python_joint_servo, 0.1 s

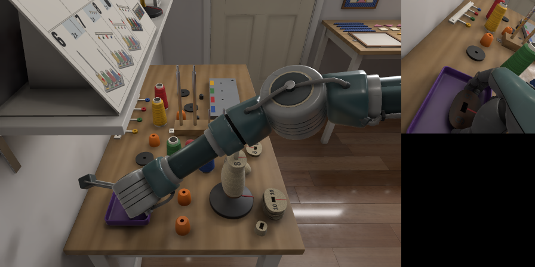R joints 75 15 -116 40 -120 69 -45, 717 -240 21, 25 0 -97, 9 -100 3, 61, tips 15 8 125, 23 85 125, 6 83 125, -10 42 58, -22 41 53. Torso joints 736. Base. Camera 475 139 591, 13 -76 -63, -99 -16 -1
arm.servo_j([1.313, 0.261, -2.031, 0.706, -2.103, 1.199, -0.790])
arm.gripper.move(0.061)
arm.move_thumb(0.015, 0.008, 0.125)
arm.move_index(0.023, 0.085, 0.125)
arm.move_middle(0.006, 0.083, 0.125)
arm.move_ring(-0.010, 0.042, 0.058)
arm.move_little(-0.022, 0.041, 0.053)
torso.move(0.736)
base.move(0.000, 0.000, 0.000)

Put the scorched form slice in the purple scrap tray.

arm.servo_j([1.315, 0.264, -2.031, 0.712, -2.104, 1.201, -0.787])
arm.gripper.move(0.046)
arm.move_thumb(0.015, 0.014, 0.125)
arm.move_index(0.024, 0.082, 0.126)
arm.move_middle(0.006, 0.081, 0.125)
arm.move_little(-0.021, 0.041, 0.053)
